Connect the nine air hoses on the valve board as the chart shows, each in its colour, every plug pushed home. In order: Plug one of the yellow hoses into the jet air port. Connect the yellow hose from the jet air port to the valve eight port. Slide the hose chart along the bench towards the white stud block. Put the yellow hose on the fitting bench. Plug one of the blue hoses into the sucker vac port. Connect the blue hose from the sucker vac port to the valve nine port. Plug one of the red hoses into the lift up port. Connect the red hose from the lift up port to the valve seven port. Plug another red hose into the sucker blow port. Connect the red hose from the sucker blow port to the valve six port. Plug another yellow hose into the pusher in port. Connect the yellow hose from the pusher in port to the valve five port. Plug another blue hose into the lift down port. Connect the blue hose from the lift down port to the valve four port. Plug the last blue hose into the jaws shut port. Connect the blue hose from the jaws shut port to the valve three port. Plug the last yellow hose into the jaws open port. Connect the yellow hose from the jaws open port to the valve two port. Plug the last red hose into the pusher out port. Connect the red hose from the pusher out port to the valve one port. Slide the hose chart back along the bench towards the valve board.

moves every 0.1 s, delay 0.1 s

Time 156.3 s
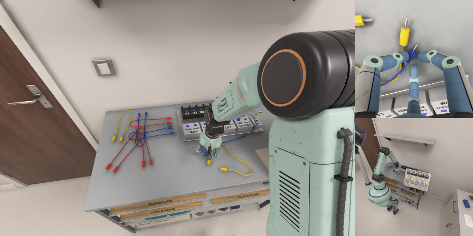C547 R536661342500600500426500568021t500480646i515509646m484509646e544526292

R497502503
R496501503
R497502502i501500500
R499503501
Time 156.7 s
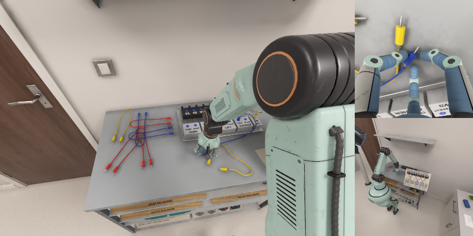C547 R534662343500600500426500568025t500479647i517510647m482511647e543527294

R500504501
hold
hold
hold
hold
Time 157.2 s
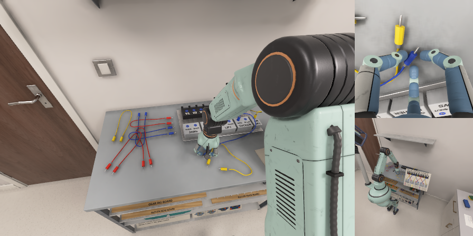C547 R534662343500600500426500568026t500479647i518510646m482510646e543527294

hold
Rm499500500
hold
Ri501501500
hold
Rt500505500i497498500m504498500
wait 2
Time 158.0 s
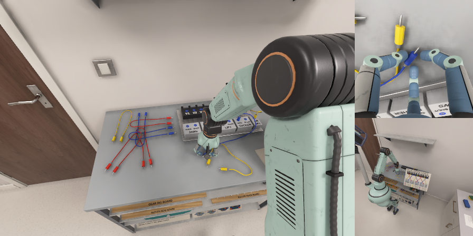C547 R534662343500600500426500568024t500480647i517510646m483510646e543527294

Rt500505500i496498500m504498500
Rt500499500i500501500m504498500
Rt500499500m504498500
Rt500504499i495497498m504497498
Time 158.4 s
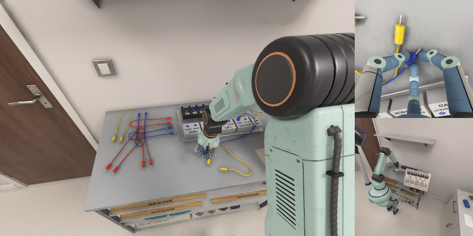C547 R534662343500600500426500568018t500483647i515509647m487508647e543527294

Rt500511496i488493494m510494494
R501503500t500517492i481488489m516491489
Rt500517491i482488488m515490489
Ri484487489m510491493
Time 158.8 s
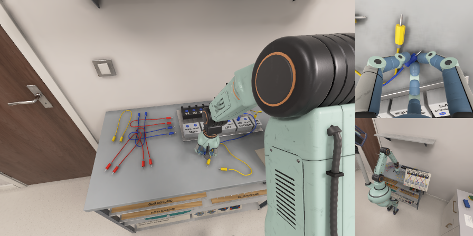C547 R534662343500600500426500568009t500485646i511509645m494506643e543527294

Ri486486490m507491495
Rt500515493m506490495
Ri487485490
hold
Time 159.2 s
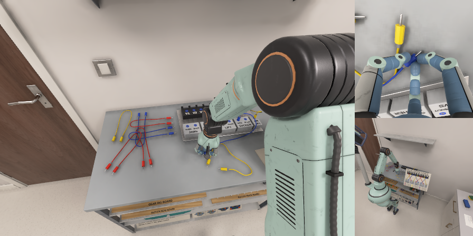C547 R534662343500600500426500568009t500485646i510509645m495506643e543527294

R500503500t500512494i489490492m505494496
Rt500504498i496496498m501498499
Rt500499500i501501500m499501500
Rt500497500i503502500m497502500
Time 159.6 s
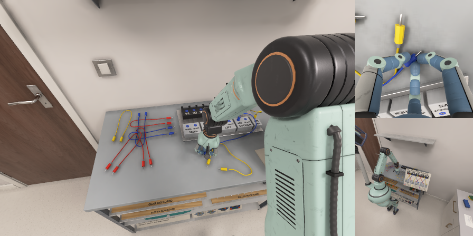C547 R534662343500600500426500568010t500484646i511509645m494506643e543527294

Rt500495500i504502500m495502500
Rt500493501i506502500m490503502
Rt500492501i508501501m487504503
Rt500491502i509501502m491503503
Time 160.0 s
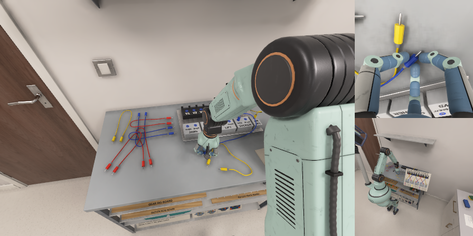C547 R534662343500600500426500568018t500482645i515511645m488509644e543528294

Rt500491502i508501502
Rt500494502m497501501
R500501499t500503500i496497499m504497499
R500497499t500510497i487493495m511493495
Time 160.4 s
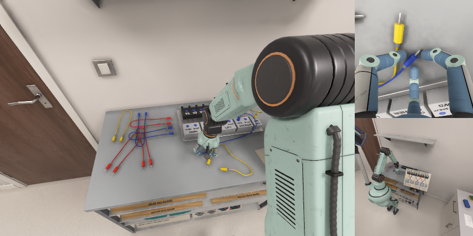C547 R534662343500600500426500568030t500476645i520511646m481511646e543528294

R501492499t500516494i480489490m519489490
R501484499i484492492m515491492
R500479500t500492504i510506505m490506505
R500486500i513509507
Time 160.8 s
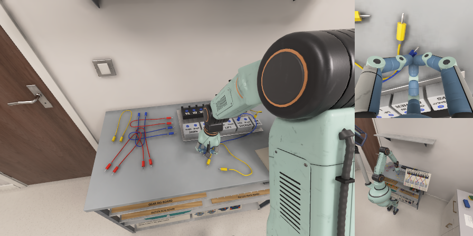C547 R534657343500600500426500568000t500490641i506502640m494503640e544525292

R500495500t500489505m487508506
hold
hold
R502508502500506500500t500502500i499500500m501500500
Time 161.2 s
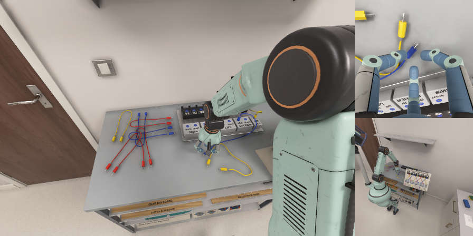C547 R534654343500600500426500568028t500478647i519511646m481511646e544524289

R504515504499510500500t500505498i495497498m505497498
R503518504499508500500t500501500i500499500m501500500
R501516502i500500501m500500501
R500511500t500499501i501501501
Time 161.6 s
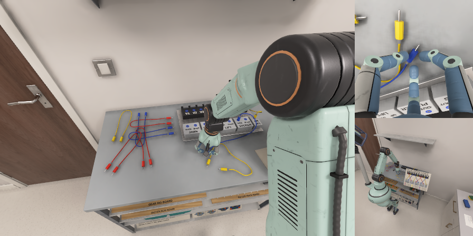C547 R535660344500600499434501575023t500480646i517510646m483510646e544527293

R500506499
hold
Rt500499500
hold
Rm499499500
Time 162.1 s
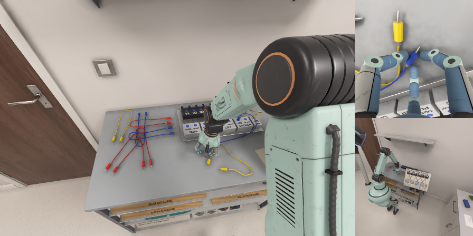C547 R536662344500600500434500575025t500480646i518510646m482510646e544528295

hold
Rt500499501
R499504499i501501501
hold
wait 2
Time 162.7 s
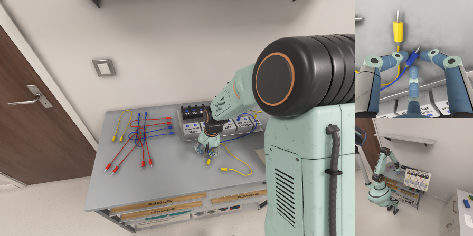C547 R535662344500600500434500575024t500480646i517510646m482510646e544528295

Rt500504501i497498501m504498501
hold
Rt500505500i496497500m504498500
Rt500506500i495497500m505497500
Rt500502499i498499499m502499499
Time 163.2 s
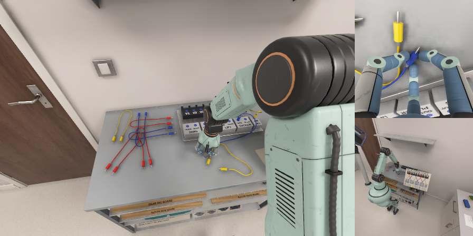C547 R535662344500600499434500575019t500483647i515509647m485509647e544528295

Rt500507496i491495495m509495495
Rt500513493i484490490m516490490
Rt500517491i481488487m520488487
Ri487490491m518487488
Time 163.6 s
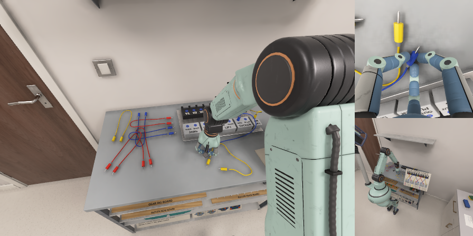C547 R535662344500600499434501575012t500484646i509507644m488509646e544528295

Ri489490492m513490491
hold
hold
R499496501
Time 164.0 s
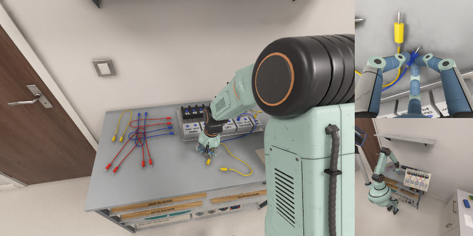C547 R535662344500600499434501575006t500485646i506507643m494507643e543528295

R499487501501501500500
R498471502502508500500
R496459506503516500500
R491459516503520501500
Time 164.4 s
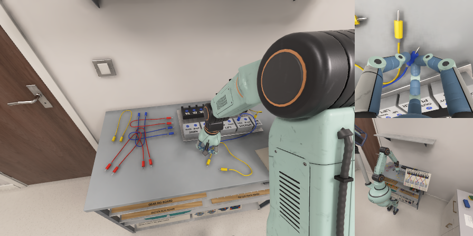C547 R535656344500600500438500578006t500485646i506507643m494507643e544525290

R485467527503520501500
R480480537503520501500
R479496540503520501500
R484516536504521501500
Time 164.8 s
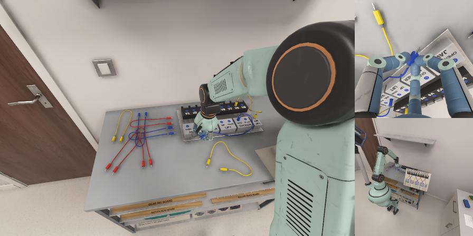C547 R529642356500600505464495593006t500485646i506507643m494507643e543522287

R489529528504519502500
R494523515503512502500
hold
hold
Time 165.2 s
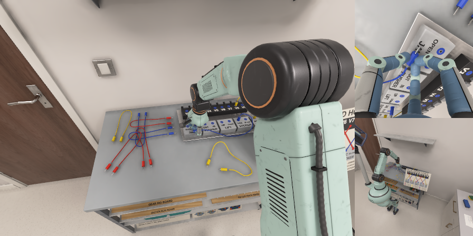C547 R524650367501600509489491599006t500485646i506507643m494507643e539530297

hold
hold
R500502501500499499500m511490492
Rt500511494i494493495m507493495
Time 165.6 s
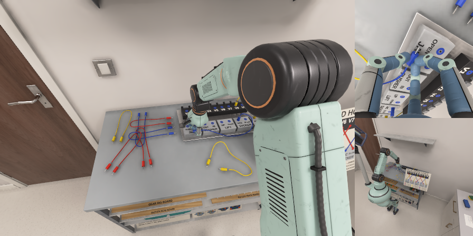C547 R524650367500599510489490599006t500485646i506507643m494507643e539530297

R500501500t500503499i503498501m497498501
R500500500501500501500t500497500i510502503m491502503
R501500498506498509500t500496501i511503504m489502504
R502501497512496517500i512503503m489502503
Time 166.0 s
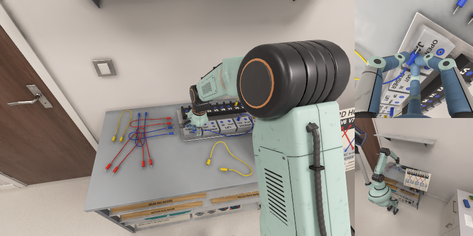C547 R524650368501599511488490599010t500483646i507507644m492508644e539531297

R504501497513496518500i509502502m491502502
R505500498511496515500i502501501m496501501
R503501499509496514500i499500500m497501501
R503502500508495513500
